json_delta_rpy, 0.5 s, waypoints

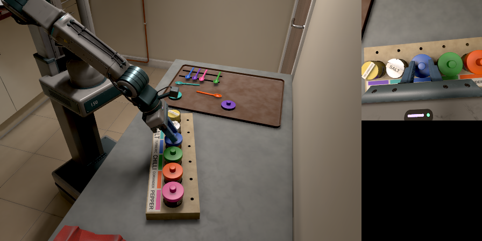R 612 -86 88, 37 30 -88, 62 -79 -1, 30. Base. Camera 1032 -592 679, -47 61 -63, 80 60 -1

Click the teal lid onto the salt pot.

{"arm": {"position": {"x": -7.9, "y": 10.8, "z": 22.6}, "rotation": {"roll": -0.4, "pitch": 0.5, "yaw": -0.2}}}
